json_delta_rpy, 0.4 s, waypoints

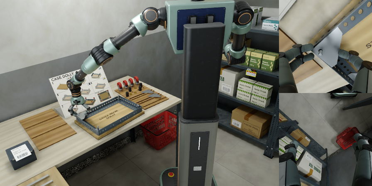R 514 -300 221, 0 0 -100, 0 100 0, 126, tips 0 -75 146, 12 74 147, -12 74 147. L 122 729 63, 0 1 -100, -2 -100 -1, 52, tips 0 36 134, 12 -33 135, -12 -32 134. Base. Camera -1214 288 895, 89 2 -46, 0 -100 -6

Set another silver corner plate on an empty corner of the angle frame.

{"right": {"position": {"x": -0.2, "y": 0.7, "z": 0.3}, "rotation": {"roll": 0.0, "pitch": -0.1, "yaw": 0.0}, "thumb": {"thumb_x": 0.0, "thumb_y": 0.1, "thumb_z": 0.0}, "index": {"index_x": 0.0, "index_y": -0.1, "index_z": 0.0}, "middle": {"middle_x": 0.0, "middle_y": -0.1, "middle_z": 0.0}}, "left": {"position": {"x": -0.8, "y": -1.8, "z": 3.8}, "grip": 0.46, "thumb": {"thumb_x": 0.0, "thumb_y": 1.3, "thumb_z": 1.9}, "index": {"index_x": 0.0, "index_y": -2.9, "index_z": 2.3}, "middle": {"middle_x": 0.0, "middle_y": -4.7, "middle_z": 2.9}}}
